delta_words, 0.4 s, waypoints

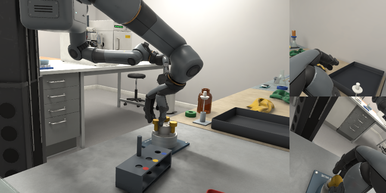R 46 243 766, 1 100 0, -60 0 80, 27, tips 16 25 124, 25 68 125, 6 69 125, -13 40 67. L 163 121 1129, 45 64 -62, -89 33 -32, 96, tips 17 13 122, 29 -106 123, 6 -107 125, -18 -107 121. Base. Camera 337, 1 21 98, 100 -4 0

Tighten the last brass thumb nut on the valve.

R right 2 ccw 52 close 1t500500500i500499500m500500500r500500500 L left 1 tipaway 0 B500500500
